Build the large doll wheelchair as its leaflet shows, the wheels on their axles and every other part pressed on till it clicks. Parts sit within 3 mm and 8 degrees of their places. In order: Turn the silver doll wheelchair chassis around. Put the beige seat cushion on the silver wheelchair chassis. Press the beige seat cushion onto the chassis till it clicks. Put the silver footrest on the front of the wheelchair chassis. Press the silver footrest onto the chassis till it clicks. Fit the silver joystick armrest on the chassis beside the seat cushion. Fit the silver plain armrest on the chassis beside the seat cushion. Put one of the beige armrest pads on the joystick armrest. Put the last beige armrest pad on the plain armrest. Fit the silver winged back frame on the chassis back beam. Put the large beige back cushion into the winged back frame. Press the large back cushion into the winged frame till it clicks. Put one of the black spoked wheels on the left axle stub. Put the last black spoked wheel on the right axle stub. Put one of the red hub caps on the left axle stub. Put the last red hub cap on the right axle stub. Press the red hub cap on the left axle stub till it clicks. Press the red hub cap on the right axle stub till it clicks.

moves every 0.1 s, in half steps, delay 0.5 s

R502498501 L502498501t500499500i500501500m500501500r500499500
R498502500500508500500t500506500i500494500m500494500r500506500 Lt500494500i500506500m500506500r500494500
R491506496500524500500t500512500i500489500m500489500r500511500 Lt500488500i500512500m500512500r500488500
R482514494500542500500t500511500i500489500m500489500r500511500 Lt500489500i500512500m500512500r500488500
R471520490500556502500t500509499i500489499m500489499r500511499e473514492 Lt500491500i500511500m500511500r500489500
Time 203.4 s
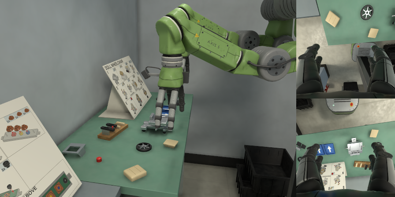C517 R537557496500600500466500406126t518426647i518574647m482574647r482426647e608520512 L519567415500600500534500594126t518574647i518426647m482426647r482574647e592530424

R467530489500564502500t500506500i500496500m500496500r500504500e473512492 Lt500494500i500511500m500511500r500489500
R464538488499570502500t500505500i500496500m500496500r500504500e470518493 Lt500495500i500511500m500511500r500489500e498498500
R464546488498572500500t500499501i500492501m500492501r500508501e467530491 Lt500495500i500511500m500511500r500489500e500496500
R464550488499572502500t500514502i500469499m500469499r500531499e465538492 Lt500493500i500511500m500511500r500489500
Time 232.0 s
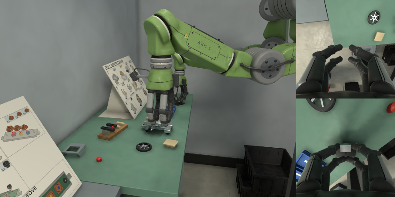C517 R548608581500600500586500551023t518481646i518519646m482506642r482494641e609540534 L511567407500600500534500594015t518515647i518485647m482485647r482515647e584530416

R398462431500562500500 L520524621512498534500
R500498498500500500500 L500500498500500500500
R497496497
hold
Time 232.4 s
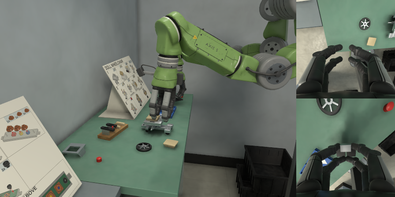C517 R542600578500600500591500541022t518481647i518520646m482506642r482494642e607538534 L513568420487599503533501594015t518515647i518485647m482485647r482515647e590535418

hold
hold
L502500500
hold
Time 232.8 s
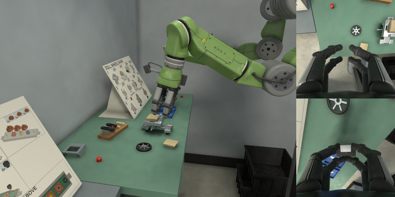C517 R535597573500600500596500527022t518481647i518520646m482506642r482494642e601536533 L513569429478597506532502595015t518516647i518485647m482485647r482516647e597540419

hold
R497496497500502500500 L500496502
R480490486500512500500 L493496512
R458482471500524500500 L483498524
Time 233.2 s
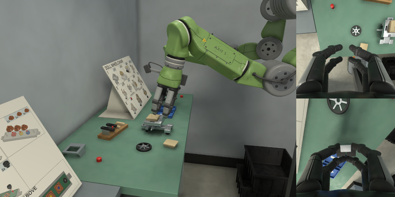C517 R535597573500600500596500527022t518481647i518520646m482506642r482494642e601536533 L514569429478597506532502595015t518516647i518485647m482485647r482516647e597540419

R432472456500540500500 L476498530
R413466442500552502500 L475500533
R408466429500560502500 L475500535
R411470418500566502500 L477498534
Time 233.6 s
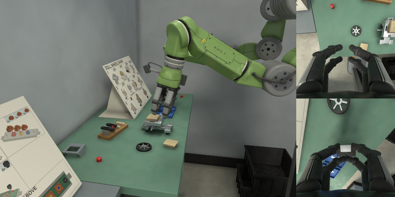C517 R533596572500600500597500524022t518481647i518520646m482506642r482494642e600536533 L513569430478597506532501595015t518516647i518485647m482485647r482516647e597540419

R420476410500572502500 L481498535501500504500
R427480406500576502500 L487500542502500508500
R437486404499578502500 L509508564506500517500
R442490402499578502500 L528514586510498526500
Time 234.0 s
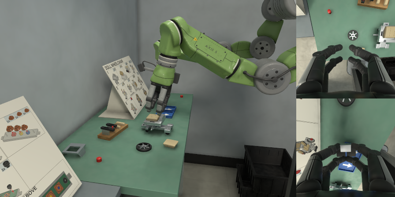C517 R519591563500600501600500496022t518481647i518520646m482506642r482494642e592533533 L508569436478597506532502595015t518516647i518485647m482485647r482516647e592539420

R453498402499578502500 L548530602512498536500
R458500399499578502500 L554542611516500542500
R468506399499578502500 L556556610516500542500
R478512396500578502500 L553562605515500540500
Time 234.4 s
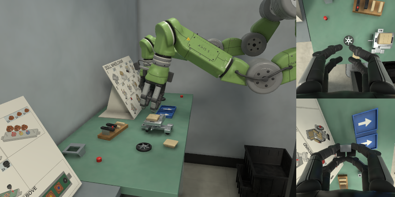C517 R502587545501600501585500447022t518481647i518520646m482506642r482494642e579529527 L504569444475597506532502595015t518516647i518485647m482484647r482516647e588539422

R492522395500578502500e491500471 L546562590514500534500e530540462
R504528394499574502500 L537558571513500528500
R515534406498566500500 L523552546508500519500
R520532426498552500500 L514544524504502509500
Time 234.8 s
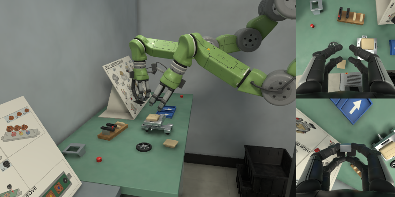C517 R492587524500600500544500410022t518481647i518520646m482506642r482494642e570526519 L512576466452586514530502595015t518516647i518485647m482485647r482516647e602547420

R516534453498534500500 L506526509
R511534475500518502500 L503510503
R506522492500508502500
L502500500
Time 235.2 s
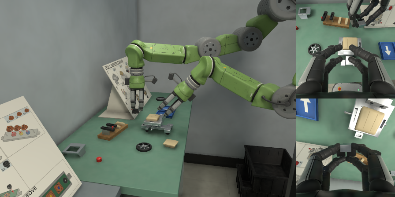C517 R491592502500600501492501400022t518481647i518520646m482506642r482494642e568526508 L520588483434572520529501596015t518516647i518485647m482485647r482516647e610555412

R502498501498500500500
hold
hold
hold
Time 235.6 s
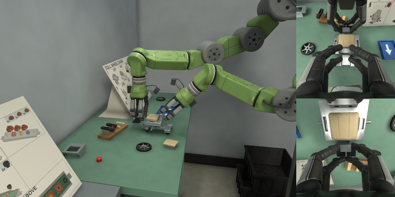C517 R493599494500600501471501404022t518481647i518520646m482506642r482494642e570530503 L521592485432571521530500595015t518516647i518485647m482484647r482516647e610557411

hold
R502502501
R505506503
R505508505
R505508505
R503508503502500500500
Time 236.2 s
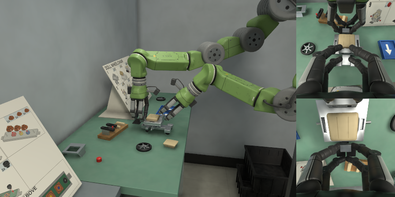C517 R493599494500600500470500405022t518481647i518520646m482506642r482494642e570531503 L521592485432571521530500595015t518516647i518485647m482484647r482516647e610557411

R503508503
R502508501
R504510501
R502508500
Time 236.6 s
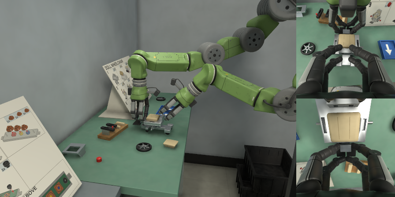C517 R493601494500600500470500405022t518481647i518520646m482506642r482494642e570532503 L521592485432571521530500595015t518516647i518485647m482484647r482516647e610557411

R502508500
R504508501
R504506501
hold
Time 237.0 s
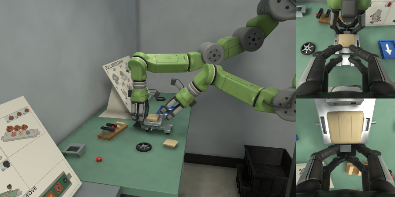C517 R494604495500600501470501405022t518481647i518520646m482506642r482494642e570532503 L521592485432571521530500595015t518516647i518485647m482484647r482516647e610557411

hold
Rt500513495i500483495m500495498r500505498
Rt500505498i500493498m500498499r500502499
Rt500499500i500501500m500501500r500499500
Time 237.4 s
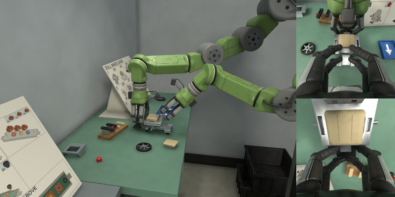C517 R494605495500600501470501405022t518481647i518520646m482506642r482494642e570532503 L521592485432571521530500595015t518516647i518485647m482484647r482516647e610557411

hold
Rt500498500i500501500m500502500r500498500
Rt500498500i500501500m500502500r500498500
Rt500496500i500504500m500505501r500495501
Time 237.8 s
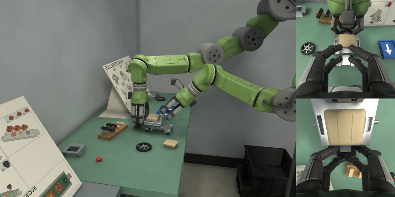C517 R494605495500600501470501405023t518481647i518520646m482506642r482494642e570532503 L521592485432571521530500595015t518516647i518485647m482484647r482516647e610557411

Rt500495500i500506500m500513503r500488503
Rt500497500i500504500m500514503r500487503
Ri500501500m500512503r500488503
Ri500499500 L502500501
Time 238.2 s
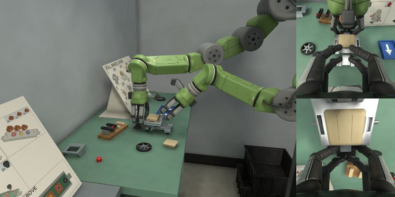C517 R494605495500600501470501405027t518479647i518522647m482508642r482492642e570532503 L521592485432571521530500595015t518516647i518485647m482484647r482516647e610557411

R500488500m500504501r500495501 L503504503
R500472502 L503510505
R503470512 L505512505
R510482524 L505512505
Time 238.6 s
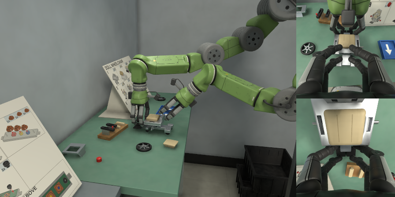C517 R494605495500600501470501405036t518474647i518527647m482520645r482481645e570532503 L521592485432571521530500595015t518516647i518485647m482484647r482516647e610557411

R511496530 L505510503502498500500
R511504528 L502506501
R508510519 L502504501500500500500
R504512507
